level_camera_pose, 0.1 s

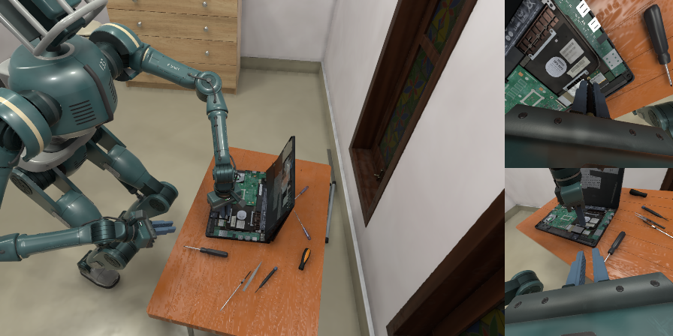R -217 936 646, 76 48 45, 51 0 -86, 14. L -49 1012 765, 1 100 0, -85 1 -52, 9. Base. Camera 1069, 4 71 70, 100 -5 0
R446734412576548545551500414014 L488753441501600500415501448009 B500500500

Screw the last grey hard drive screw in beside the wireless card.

L488752441501600500409501459000
